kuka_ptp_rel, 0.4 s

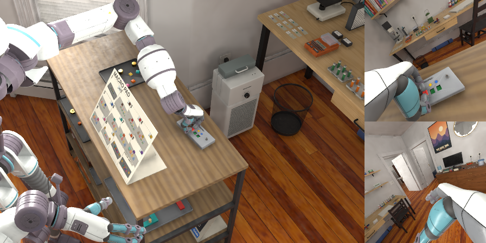R joints 48 71 -13 123 -114 61 -91, 653 -322 512, 41 70 -58, 88 -48 4, 119, tips 21 -14 152, 30 130 154, 6 130 155. L joints 95 62 -114 103 46 -73 116, 643 450 26, -3 -6 -100, -51 -86 7, 1, tips 24 -41 133, 27 -70 136, 9 -55 81. Torso joints 553. Base. Camera 990 -926 1702, -18 63 -75, 95 30 2

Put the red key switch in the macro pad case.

R: PTP_REL {A1 0.23, A2 -0.19, A3 -0.17, A4 -0.08, A5 -0.10, A6 0.16, A7 -0.03}
L: PTP_REL {A1 -0.41, A2 -0.31, A3 0.04, A4 -0.46, A5 -0.13, A6 0.30, A7 0.14}
L: GRIP(0.0)
